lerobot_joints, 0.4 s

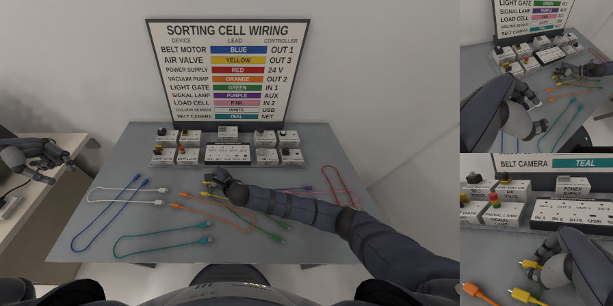R joints 36 21 -77 105 0 -58 109, 468 87 814, 9 61 -78, 99 -15 -1, 2, tips 16 34 124, 16 57 125, 6 44 67, -9 40 59, -21 40 54. L joints 46 106 -56 100 150 -73 -15, 341 412 1080, -41 -64 -65, -91 35 23, 16, tips 15 -25 124, 15 -68 125, 6 -44 75, -10 -40 66, -22 -39 60. Torso joints 712. Base. Head 0 50. Camera 127 0 1418, 64 0 -77, 0 -100 0
{"right_j1.pos": 35.9, "right_j2.pos": 21.3, "right_j3.pos": -76.7, "right_j4.pos": 104.6, "right_j5.pos": -0.2, "right_j6.pos": -58.5, "right_j7.pos": 108.6, "right_grip.pos": 2, "right_thumb_x.pos": 15.9, "right_thumb_y.pos": 33.7, "right_thumb_z.pos": 124.0, "right_index_x.pos": 15.9, "right_index_y.pos": 57.2, "right_index_z.pos": 125.4, "right_middle_x.pos": 6.0, "right_middle_y.pos": 43.9, "right_middle_z.pos": 67.2, "right_ring_x.pos": -9.5, "right_ring_y.pos": 40.1, "right_ring_z.pos": 59.4, "right_little_x.pos": -21.2, "right_little_y.pos": 40.0, "right_little_z.pos": 53.9, "left_j1.pos": 46.0, "left_j2.pos": 106.1, "left_j3.pos": -55.8, "left_j4.pos": 100.4, "left_j5.pos": 149.7, "left_j6.pos": -72.8, "left_j7.pos": -15.2, "left_grip.pos": 17, "left_thumb_x.pos": 15.3, "left_thumb_y.pos": -25.0, "left_thumb_z.pos": 124.5, "left_index_x.pos": 15.3, "left_index_y.pos": -68.3, "left_index_z.pos": 125.0, "left_middle_x.pos": 6.2, "left_middle_y.pos": -43.6, "left_middle_z.pos": 74.7, "left_ring_x.pos": -9.7, "left_ring_y.pos": -40.3, "left_ring_z.pos": 66.2, "left_little_x.pos": -21.6, "left_little_y.pos": -39.1, "left_little_z.pos": 59.5, "t1.pos": 711.5, "forward.pos": 0.0, "left.pos": 0.0, "turn_left.pos": 0.0, "pan.pos": 0.0, "tilt.pos": 50.5}

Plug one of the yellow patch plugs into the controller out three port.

{"right_j1.pos": 40.0, "right_j2.pos": 22.0, "right_j3.pos": -76.1, "right_j4.pos": 109.0, "right_j5.pos": 4.5, "right_j6.pos": -63.5, "right_j7.pos": 107.5, "right_grip.pos": 0, "right_thumb_x.pos": 15.3, "right_thumb_y.pos": 41.0, "right_thumb_z.pos": 122.0, "right_index_x.pos": 16.8, "right_index_y.pos": 50.5, "right_index_z.pos": 123.3, "right_middle_x.pos": 6.0, "right_middle_y.pos": 43.8, "right_middle_z.pos": 65.2, "right_ring_x.pos": -10.5, "right_ring_y.pos": 41.1, "right_ring_z.pos": 57.4, "right_little_x.pos": -21.1, "right_little_y.pos": 40.8, "right_little_z.pos": 52.7, "left_j1.pos": 46.0, "left_j2.pos": 106.1, "left_j3.pos": -55.9, "left_j4.pos": 100.4, "left_j5.pos": 149.7, "left_j6.pos": -72.8, "left_j7.pos": -15.2, "left_grip.pos": 17, "left_thumb_x.pos": 15.3, "left_thumb_y.pos": -24.4, "left_thumb_z.pos": 124.3, "left_index_x.pos": 15.1, "left_index_y.pos": -68.7, "left_index_z.pos": 125.1, "left_middle_x.pos": 6.1, "left_middle_y.pos": -43.4, "left_middle_z.pos": 75.0, "left_ring_x.pos": -9.7, "left_ring_y.pos": -40.4, "left_ring_z.pos": 66.2, "left_little_x.pos": -21.4, "left_little_y.pos": -39.7, "left_little_z.pos": 59.3, "t1.pos": 711.7, "forward.pos": 0.0, "left.pos": 0.0, "turn_left.pos": 0.0, "pan.pos": 0.0, "tilt.pos": 50.5}
